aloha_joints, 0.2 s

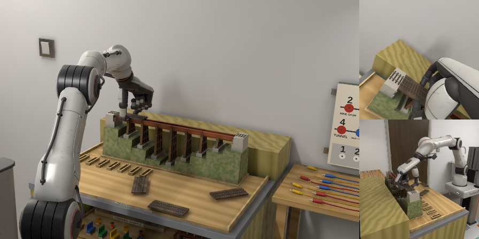R joints -21 34 63 -31 55 11, 802 259 1024, 3 0 -100, 100 4 3, 26, tips 24 33 155, 24 98 156, 9 63 94, -14 60 84, -31 57 76. Torso joints 428. Base. Camera -714 -717 1597, 85 43 -30, 46 -89 3
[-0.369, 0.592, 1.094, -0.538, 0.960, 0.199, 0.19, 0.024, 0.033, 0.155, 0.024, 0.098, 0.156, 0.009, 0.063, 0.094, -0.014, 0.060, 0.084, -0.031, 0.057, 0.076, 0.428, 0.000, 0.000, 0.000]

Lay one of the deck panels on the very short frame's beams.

[-0.371, 0.589, 1.105, -0.539, 0.949, 0.209, 0.08, 0.023, 0.037, 0.154, 0.023, 0.095, 0.155, 0.009, 0.063, 0.095, -0.015, 0.060, 0.083, -0.030, 0.057, 0.077, 0.428, 0.000, 0.000, 0.000]
